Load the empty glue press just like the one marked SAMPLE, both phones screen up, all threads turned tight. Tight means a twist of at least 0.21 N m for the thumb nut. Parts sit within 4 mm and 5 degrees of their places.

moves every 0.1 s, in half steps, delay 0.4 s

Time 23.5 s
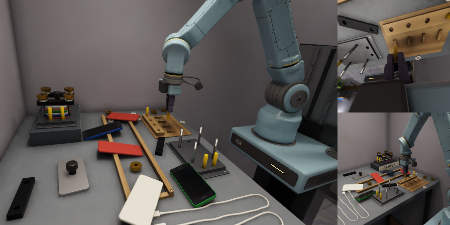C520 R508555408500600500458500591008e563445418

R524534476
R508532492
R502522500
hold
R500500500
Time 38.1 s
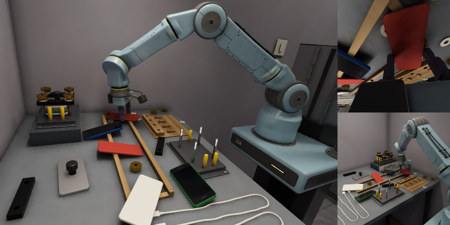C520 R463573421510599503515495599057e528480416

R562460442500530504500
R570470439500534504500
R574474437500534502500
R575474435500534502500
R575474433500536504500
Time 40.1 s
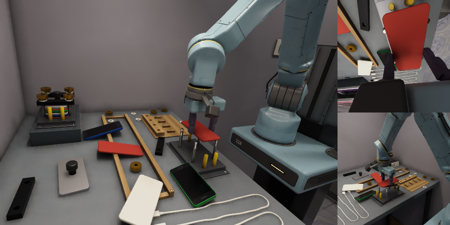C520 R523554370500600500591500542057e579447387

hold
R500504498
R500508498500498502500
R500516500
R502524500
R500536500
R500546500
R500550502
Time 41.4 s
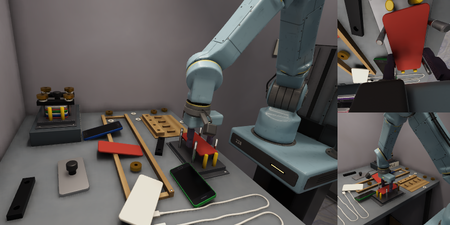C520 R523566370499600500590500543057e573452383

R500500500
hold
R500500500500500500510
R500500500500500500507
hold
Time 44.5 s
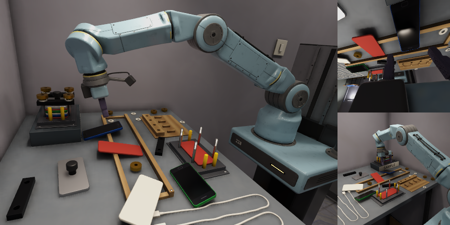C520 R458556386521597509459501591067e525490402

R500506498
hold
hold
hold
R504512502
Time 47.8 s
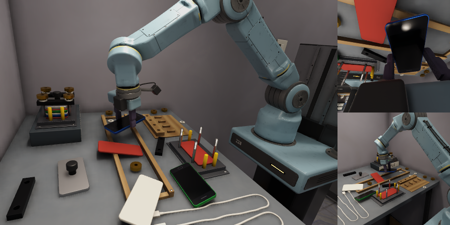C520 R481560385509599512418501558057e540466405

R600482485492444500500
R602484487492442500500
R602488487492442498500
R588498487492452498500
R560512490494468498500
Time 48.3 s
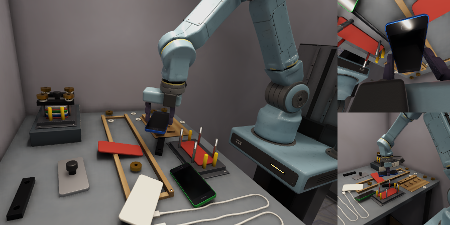C520 R508554382500600508400500507057e559448411

R534518494496482498500
R514512498498492498500
R502504500
hold
hold
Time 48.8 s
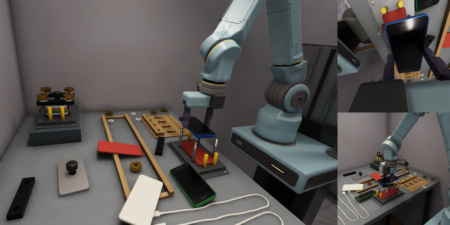C520 R534553378499600500409499459057e572440416

hold
hold
hold
R500502502
R500506502
R500514500
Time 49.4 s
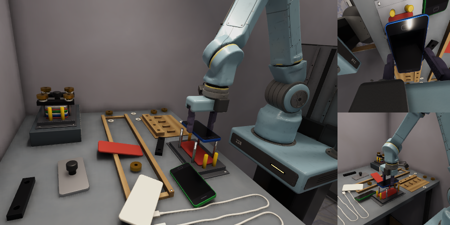C520 R535554378500600500410500457057e572441416

R500522500
R500534500
R502542500
R500548500
R500546500
R500536500
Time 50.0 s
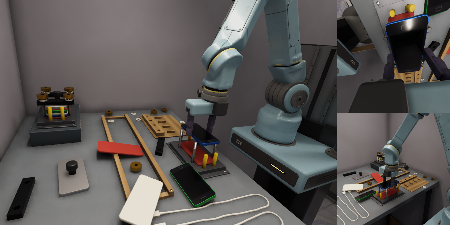C520 R534557379500600500409500457057e570442415

R502526500
hold
R500502500
hold
hold
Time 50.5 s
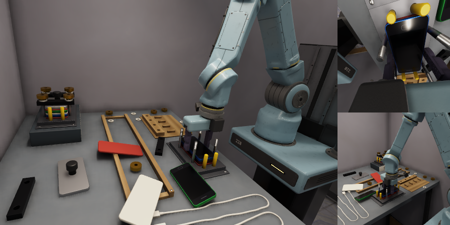C520 R534569379500600500409500457057e561447409

R500500500502500500510
R500500500502500500507
hold
hold
hold
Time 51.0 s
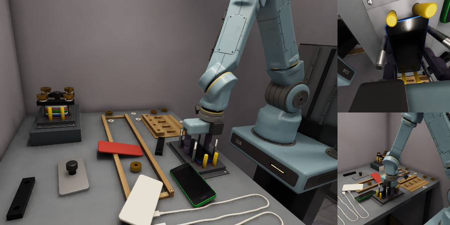C520 R535571379500600500410500457057e560448408

R502498500
R504494502
R504484502
R498470498498502500500
R488450478498508502500
R476436458498514504500
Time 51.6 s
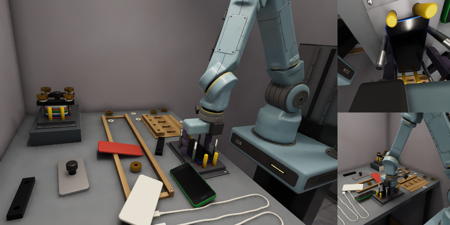C520 R535571379500600501410500457064e561448408

R466436438498518506500
R459446430498522506500
R455468422498526506500
R451490416498528508500
R451514414500526508500
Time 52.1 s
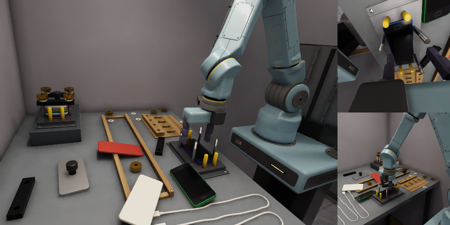C520 R533560374498600499407498463064e567444411

R453530416500526508503
R455538418500526508500
R453538418498526510500
R453538420500526510500
R457540424500526508500
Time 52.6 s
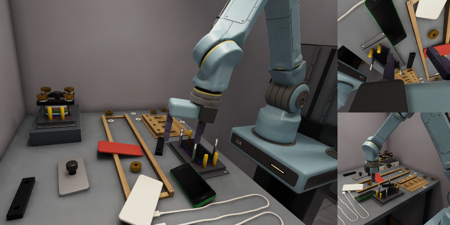C520 R520554352491600499401491486064e565449399

R468538442500518506500
R478534464500510506500
R490520484500506504500
R496508494
hold
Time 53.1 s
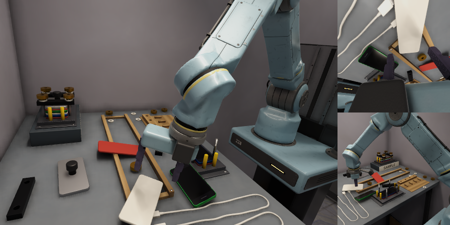C520 R508564330484599502402484511067e558464379

R500500502
hold
hold
hold
R496512500
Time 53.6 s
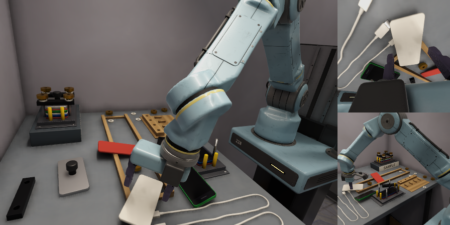C520 R505569325482598503403482516067e556470373

R494526502
R494528502
R496522502
R492512502
R488504502
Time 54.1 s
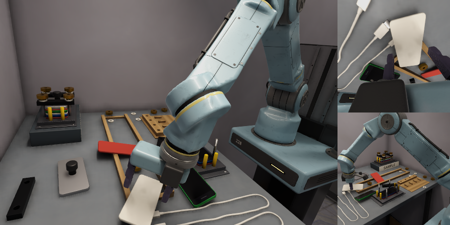C520 R505571325482598503403482516067e556470373

hold
hold
R500500500500498500481
R500500500
hold
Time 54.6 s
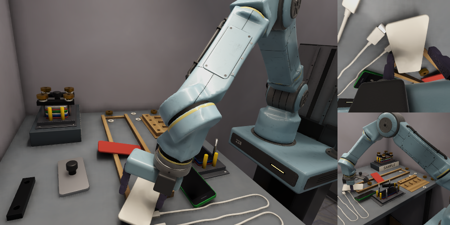C520 R503574325482598503403482516067e554473372

hold
hold
hold
R500482500
R502464504
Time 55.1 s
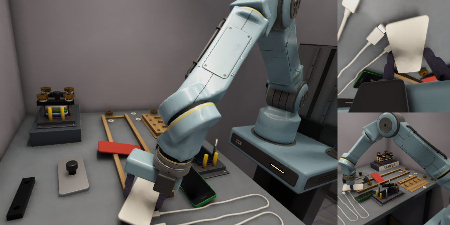C520 R503574325482598503403482516057e553473372

R514446522498494498500
R528440542498486494500
R538442562500480494500
R545456572500476492500
R549460578500474490500
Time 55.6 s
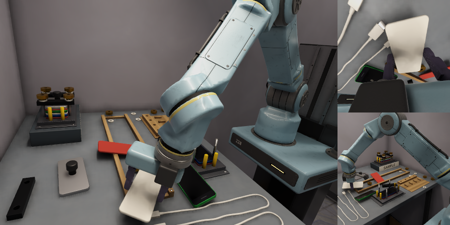C520 R503569326482598503403482515057e555471374

R549460582502474490500
R549464580502474492500
R549470580502472492500
R551480584502472490500
R553490586502472490500
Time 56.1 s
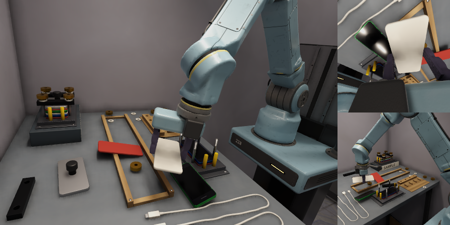C520 R515556345488599499401488494057e561454391

R551500584502472492500
R549506580502474492500
R534520554502484494500
R516528526502492496500
R504522508
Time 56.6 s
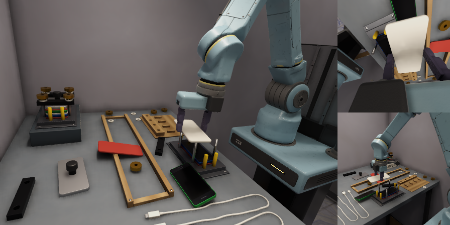C520 R528550368496600499405496468057e570443409

hold
hold
R500500500
hold
hold
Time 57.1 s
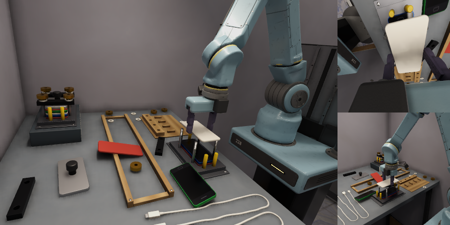C520 R534555378500600500409500458057e571441415

hold
R500502500
R500508500
R500518500
R500530500
R500544500
R500552500
R502548500
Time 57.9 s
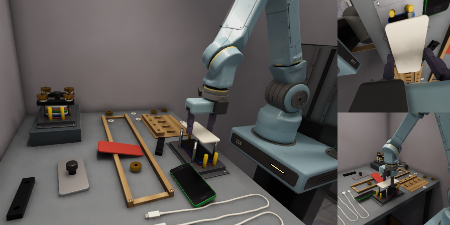C520 R534556378500600500409500458057e571441415

R500536502
R500518500
hold
hold
R500502500502500500510
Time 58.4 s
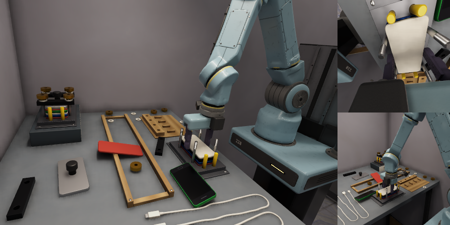C520 R535568378500600500409500458057e563446410

R500502500502500500507
hold
hold
R502500500
R504498502
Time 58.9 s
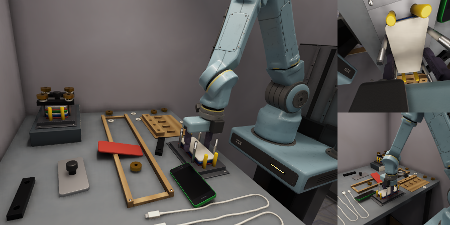C520 R535569378499600501409500458059e562447408

R504492502
R502482500
R498464492500500498500
R494442480502500496500
R488442460504498492500
R484458438506498486500
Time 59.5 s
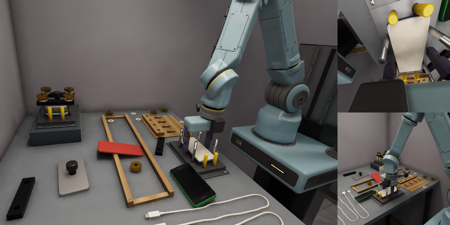C520 R535569379500600501409500458064e562447409

R481484424506498482500
R479508418508498482500
R479524418508500482500
R481530420508500484500
R485530434506498486500
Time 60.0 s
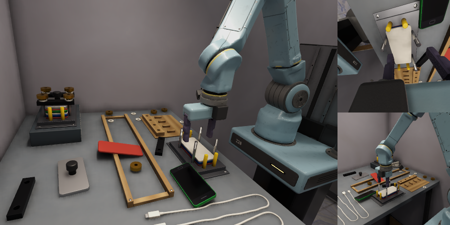C520 R533556368507600504410509457064e563447408

R488530458504498490500
R494524480
R498512492
hold
hold
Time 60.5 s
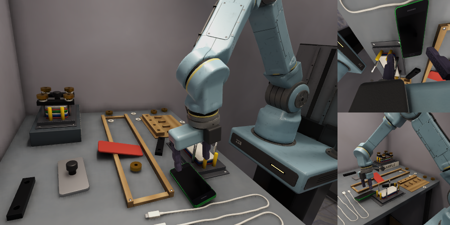C520 R528561349522597511413524457064e551459395

hold
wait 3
R506514502500500500505
R510528506
R510532506
R506526504
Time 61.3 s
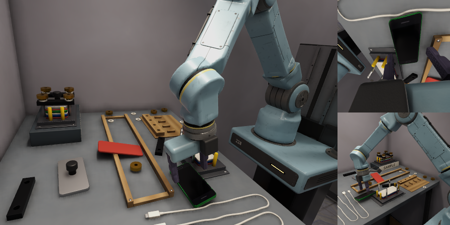C520 R527565346523597512413526457064e549463393

R500514500
R496506498
R496502498
hold
hold
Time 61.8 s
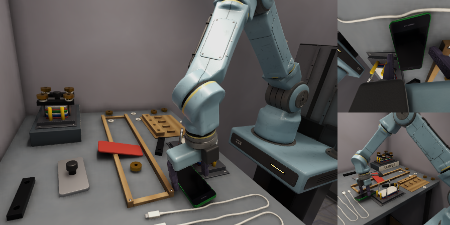C520 R529571347523596512414526457069e547465392

R500502500502500500480
hold
hold
hold
hold
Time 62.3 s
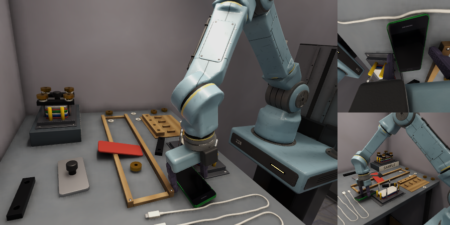C520 R529571347523597512413526457068e547465391

hold
hold
hold
R500476500
R500450500
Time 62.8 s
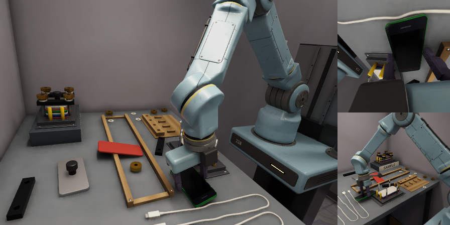C520 R529571347523597513413526457057e547466391

R500424504
R502410510498500502500
R504408524496500506500
R508418540496500508500
R514452564494502512500
R517482584492502518500
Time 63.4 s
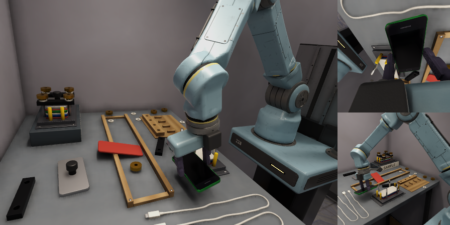C520 R529559347523597512413526457057e551461394

R519496594490502520500
R517504590490502520500
R515520574494502516500
R512532550496502510500
R504536524498500506500
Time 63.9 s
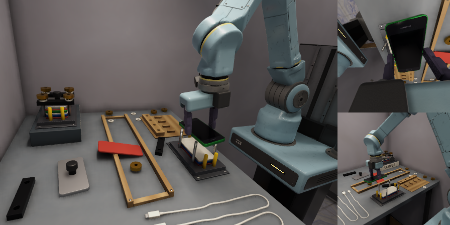C520 R532545364511599506411512457057e566445408

R502532510
R500518500
R500506500
hold
R500500500
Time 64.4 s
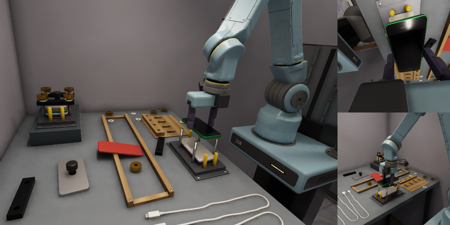C520 R535552378500600500409500458057e574440416

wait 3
R500502500
R500506500498502502500
R500518500
R500528500
R500540500
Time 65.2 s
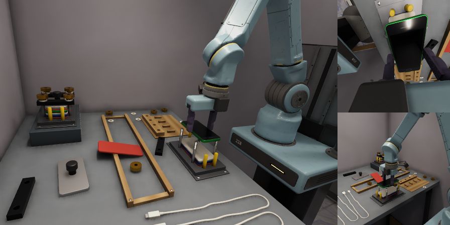C520 R535554378500600501409500458057e572440415

R502546500
R502544500
R500532500
R500516500
hold
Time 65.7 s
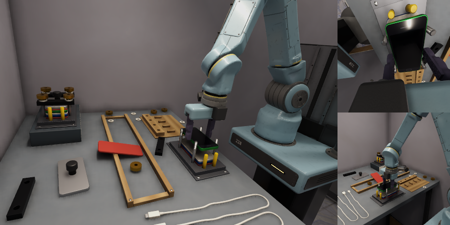C520 R535561378499600500409499458057e568443413

hold
R500502500500500498510
R500502500500500498507
hold
hold
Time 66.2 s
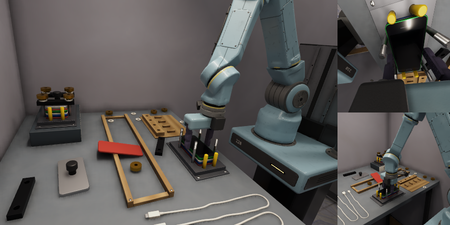C520 R535567378499600500409499458057e564446409

R500498500
R502496502
R504478502
R502450500
R490432498498508500500
R472430494498524500500
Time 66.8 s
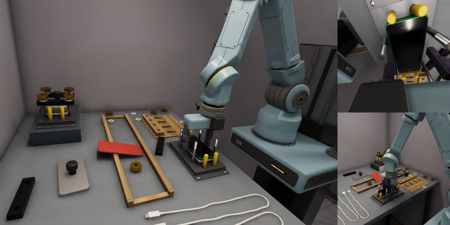C520 R535567378500600500409500458064e563446410

R450448486496544498500
R430478479492562496500
R416500477490572496500
R412506475490576500500
R414506475492576502503
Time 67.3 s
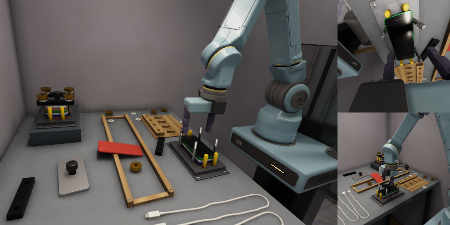C520 R532554378499600499406499466064e571441415

R412506477492574502500e466528466
R412506477490574504500
R412504477492576506500
R412506479492574508500
R412508477494574508500
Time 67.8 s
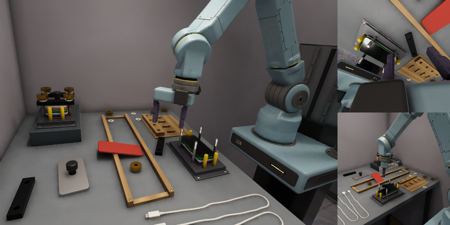C520 R511552372498600491405501532067e562447411

R426526483496562508500
R456558488498538506500
R480568496498518504500
R494556500
R500534502500502500500
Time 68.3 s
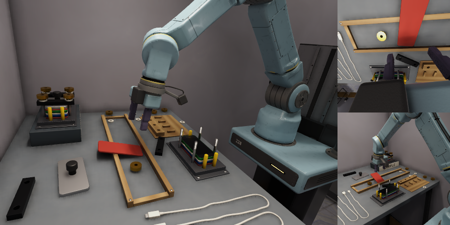C520 R486553365485598489450502587067e554456399

R500516500
hold
hold
hold
hold
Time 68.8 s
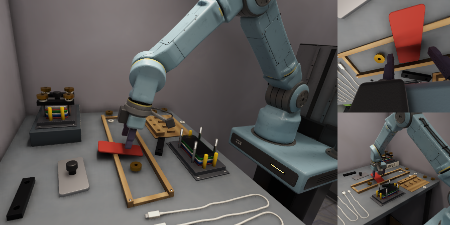C520 R480567364481598491467503595067e547465393

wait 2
R498514500
R496526498
R494530498
R496522500
R496512504
R496504508
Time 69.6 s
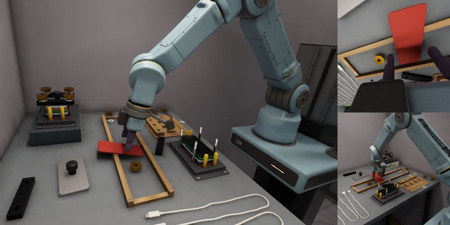C520 R480569364481598491467502595067e546466393

hold
hold
R500500500500500500481
R500500500
hold
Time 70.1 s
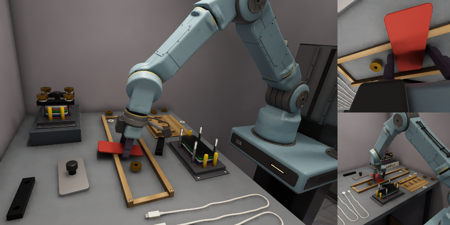C520 R478574364481598491467502595067e543469392

hold
hold
hold
R500470500
R504440500500502500500
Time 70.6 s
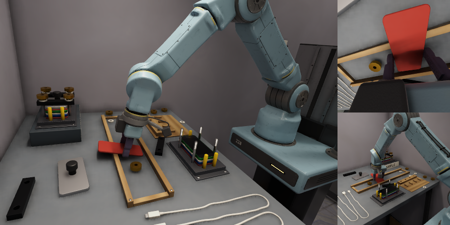C520 R478574364481598491467503595057e543469392

R520422504502518498500
R540426506502538494500
R558438506502554492500
R572452511502566490500
R578460511500574490500
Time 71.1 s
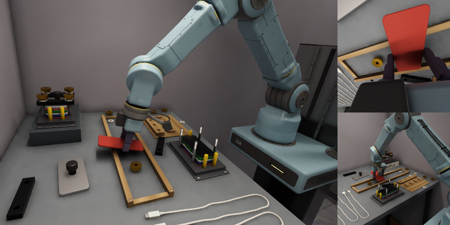C520 R478567364481598491468503595057e546465393

R576464511500574490500
R576470511498572488500
R578480509496572488500
R578490509494574490500
R576502507494572492500
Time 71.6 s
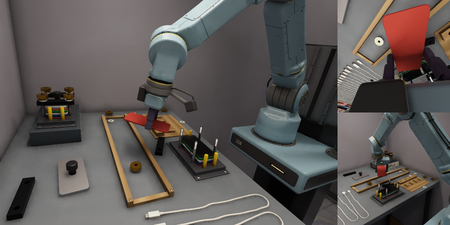C520 R495551367486599501520502598057e564453388

R566518506494562494500
R554530506494550496500
R530534504496528496500
R510532502500510498500
R500522500
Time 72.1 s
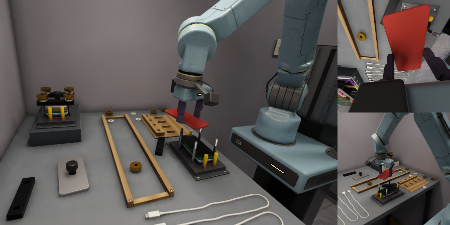C520 R516547369497600502578501563057e579446387

R500508500500500500500
R500500500
hold
hold
hold
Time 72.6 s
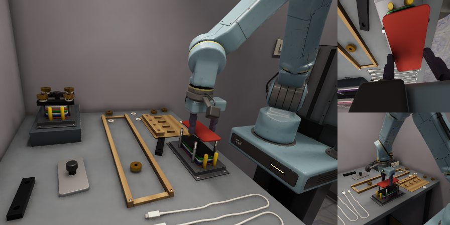C520 R523555370500600500591500542057e580447385

hold
R498504500
R498508502
R500514502
R500520500
R500534500
R500542500
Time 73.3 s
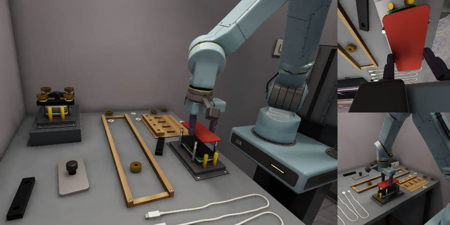C520 R523555370499600500591501542057e580447385

R502536500
R502528500
R500514500
hold
hold
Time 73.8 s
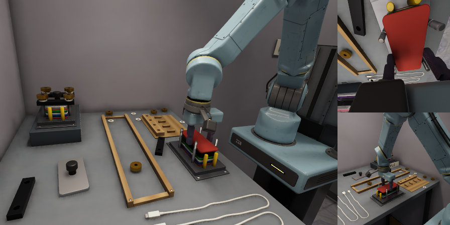C520 R523564370500600500591500542057e576451382

R500500500500500500510
R500500500500500500507
hold
hold
hold
